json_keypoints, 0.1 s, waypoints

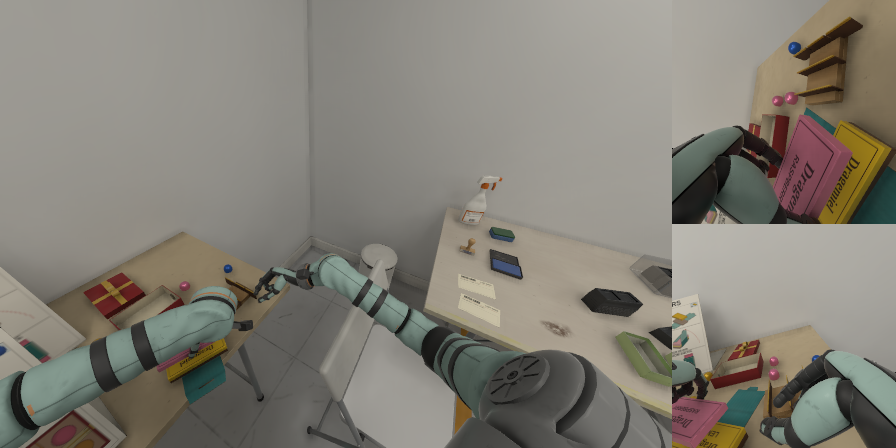R 519 -105 124, -8 86 -50, 100 9 -1, 6, tips 13 26 104, 13 53 105, 5 36 63. L 506 64 91, -4 44 -90, -100 -6 2, 36, tips 13 -5 105, 13 -71 105, 5 -38 52. Base. Camera 121 -50 615, 67 -47 -58, -54 -84 5
{"right": {"points": [528.3, -207.9, 184.0, 506.2, -105.8, 123.6, 531.7, -103.6, 123.4], "thumb": [12.8, 26.4, 104.4], "index": [13.2, 52.6, 105.4], "middle": [5.2, 36.4, 62.8]}, "left": {"points": [510.8, 11.7, 199.2, 477.6, 62.3, 91.8, 533.8, 65.9, 90.9], "thumb": [13.3, -5.5, 104.5], "index": [13.1, -70.7, 105.2], "middle": [5.4, -38.1, 52.4]}, "base": [0.0, 0.0, 0.000]}

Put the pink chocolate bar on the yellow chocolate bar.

{"right": {"points": [527.8, -206.6, 184.9, 505.9, -104.9, 123.7, 532.0, -102.7, 123.5], "thumb": [12.7, 26.4, 104.0], "index": [13.2, 53.1, 105.4], "middle": [5.2, 36.3, 62.9]}, "left": {"points": [509.6, 11.1, 193.8, 483.8, 62.0, 86.2, 525.5, 64.6, 85.6], "thumb": [12.3, -20.5, 103.5], "index": [13.4, -55.3, 104.1], "middle": [5.4, -37.2, 53.3]}, "base": [-0.1, 0.0, -0.001]}
